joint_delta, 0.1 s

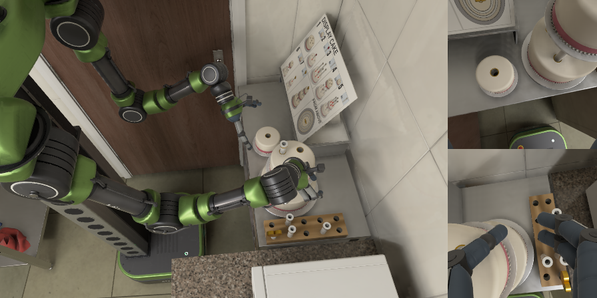R joints 2 21 100 40 -85 88, 699 -167 259, 58 -1 -81, -5 -100 -2, 34, tips 0 -26 145, 12 25 147, -12 25 146. L joints -3 -1 121 47 -90 76, 549 95 230, 62 -17 -77, -26 -97 0, 126, tips 0 93 133, 12 -92 135, -12 -92 134. Torso joints 755. Base. Camera 462 -544 1164, -3 51 -86, 99 -7 -8

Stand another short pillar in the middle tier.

R536512404487576467501t500500500i500500500m500500500 Lt500500500i500499499m500500500 B500500500
